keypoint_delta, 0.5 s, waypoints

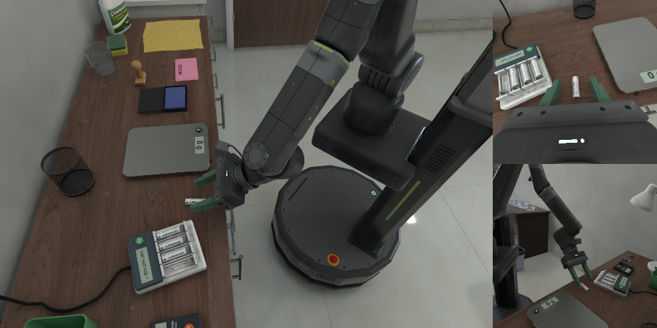R -100 595 363, -79 62 1, 1 0 100, 57. Camera 1436, 2 80 61, 100 -2 0

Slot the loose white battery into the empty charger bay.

R500518499501501523500500480
